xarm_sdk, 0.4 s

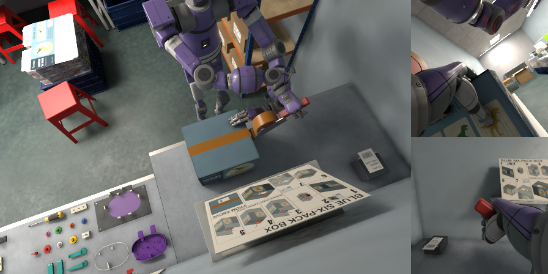R 635 222 1149, 55 47 -69, 83 -31 46, 0, tips 3 51 112, 20 43 65, 6 39 64, -9 37 62. L 486 -24 1013, -5 -79 -62, 4 61 -79, 96, tips 15 12 123, 21 -106 124, 4 -107 125, -12 -107 122. Base. Camera 887 -286 2097, -34 7 -94, 40 91 -8
right.set_servo_cartesian([635.0, 221.9, 1149.1, 146.6, -34.2, 90.0])
right.set_gripper_position(0)
right.move_thumb(2.8, 51.0, 112.0)
right.move_index(20.1, 42.6, 65.3)
right.move_middle(5.9, 39.2, 63.8)
right.move_ring(-8.8, 36.7, 61.6)
left.set_servo_cartesian([485.8, -23.7, 1012.7, -128.0, 0.2, 176.6])
left.set_gripper_position(850)
left.move_thumb(15.0, 12.1, 122.8)
left.move_index(21.3, -106.1, 124.1)
left.move_middle(4.1, -106.5, 125.1)
left.move_ring(-12.2, -106.9, 121.7)
base.move(0.0, 0.0, 0.0)

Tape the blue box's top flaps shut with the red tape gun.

right.set_servo_cartesian([633.9, 215.0, 1146.6, 147.7, -31.0, 89.4])
right.move_thumb(7.1, 69.0, 104.1)
right.move_index(20.6, 41.6, 62.0)
right.move_middle(4.9, 42.3, 64.2)
right.move_ring(-10.6, 38.3, 56.7)
left.set_servo_cartesian([485.7, -23.6, 1011.0, -128.3, 0.1, 176.6])
left.move_thumb(15.2, 12.7, 122.9)
left.move_index(21.2, -105.4, 124.6)
left.move_middle(3.9, -104.5, 125.8)
left.move_ring(-12.2, -107.7, 121.4)
base.move(0.0, -0.1, 0.0)
